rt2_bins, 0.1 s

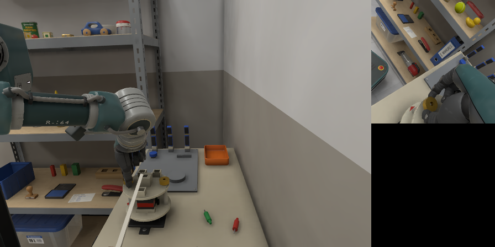R 380 -275 103, -1 1 -100, -9 100 1, 10, tips 15 29 125, 17 63 125, 7 44 72, -10 41 64, -21 41 57. Base. Camera 389 -793 397, 26 92 -30, 96 -29 -4

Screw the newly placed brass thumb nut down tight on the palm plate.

0 128 128 128 128 128 128 255 126 117 130 126 139 131 128 128 128 128 128 128 128 128 128 128 128 128
